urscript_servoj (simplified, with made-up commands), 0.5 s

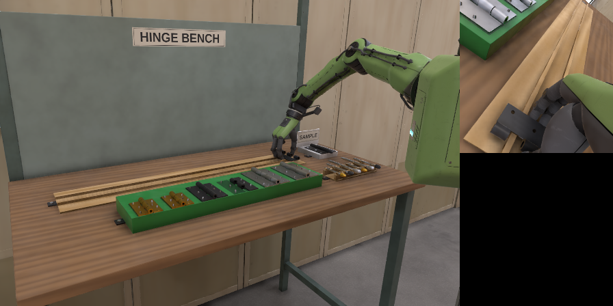R joints -58 117 62 52 76, 445 -547 24, -10 -10 -99, 67 73 -14, 41, tips 15 19 124, 24 75 125, 6 75 125, -10 41 58. Torso joints 652. Base. Camera 293 787 431, 26 -92 -29, -96 -28 2
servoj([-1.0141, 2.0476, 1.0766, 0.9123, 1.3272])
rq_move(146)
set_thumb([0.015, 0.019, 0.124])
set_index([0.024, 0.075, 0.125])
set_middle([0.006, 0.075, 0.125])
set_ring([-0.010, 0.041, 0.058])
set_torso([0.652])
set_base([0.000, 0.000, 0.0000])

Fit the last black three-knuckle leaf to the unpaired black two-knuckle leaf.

servoj([-0.9791, 2.1047, 1.0277, 1.0194, 1.4500])
rq_move(185)
set_thumb([0.016, 0.030, 0.122])
set_index([0.023, 0.069, 0.124])
set_middle([0.006, 0.071, 0.124])
set_ring([-0.010, 0.043, 0.056])
set_base([0.000, 0.000, 0.0001])
